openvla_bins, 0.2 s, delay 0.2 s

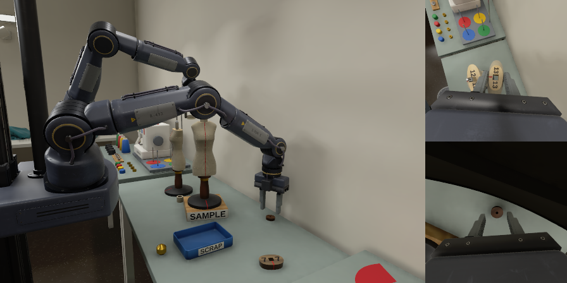R 205 237 904, 0 98 17, 78 11 -62, 48. L -96 -119 1133, -4 75 66, 100 -1 7, 36. Base. Camera 429, 0 -99 -17

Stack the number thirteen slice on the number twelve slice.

128 128 128 128 128 128 112 113 125 124 134 113 127 76 128 128 128
